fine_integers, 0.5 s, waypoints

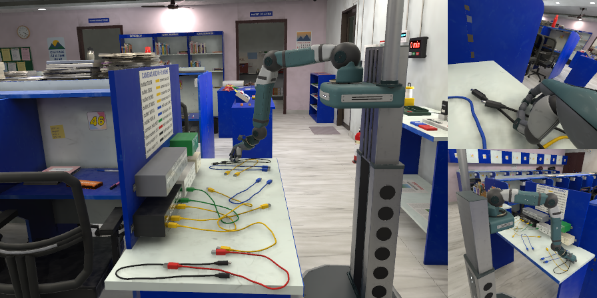R 552 -308 -1, 41 16 -90, 42 -91 3, 0, tips 19 39 106, 20 53 108, 7 45 63. Base. Camera 421 1571 546, 9 -97 -24, -100 -8 -3
55164,-30797,-75,-29179,-6568,-6951,0,1862,3910,10632,1980,5263,10803,671,4527,6302,0,0,0

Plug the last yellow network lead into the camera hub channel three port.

55130,-30827,-145,-29205,-6547,-6947,0,1770,4118,10526,1961,4911,10639,671,4418,6559,-24,0,5
